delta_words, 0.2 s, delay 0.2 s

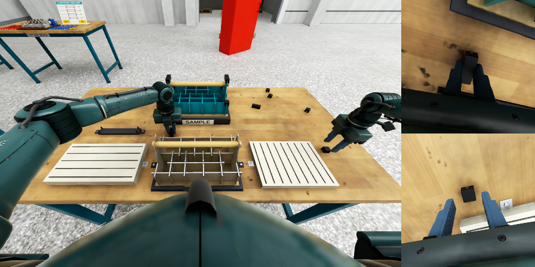R 546 460 352, 0 100 0, -7 0 -100, 42. L -138 481 449, 0 100 0, 100 0 7, 17. Base. Head 0 48. Camera 506, 0 74 67, 100 0 0

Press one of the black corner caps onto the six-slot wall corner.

R right 0 L left 18 up 67 near 21 tipaway 0 close 17 B500500500
